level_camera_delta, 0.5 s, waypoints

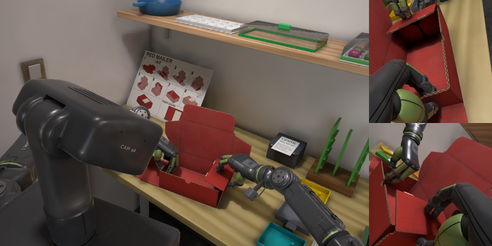R 171 626 749, -31 85 42, -53 -53 66, 42, tips 15 18 124, 24 75 125, 6 75 125, -10 40 66, -21 39 59. L -30 679 822, -2 99 -15, -99 0 13, 0, tips 13 -40 123, 23 -49 124, 7 -53 125, -10 -43 56, -22 -42 50. Base. Camera 715, 3 50 87, 100 -6 0

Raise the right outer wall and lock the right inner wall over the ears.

R486518509467463464499t501501501i500500500m500500500r500500500l500500500 L497515498497500503500t509461476i496517490m497520488r500501501l500500501 B500500500
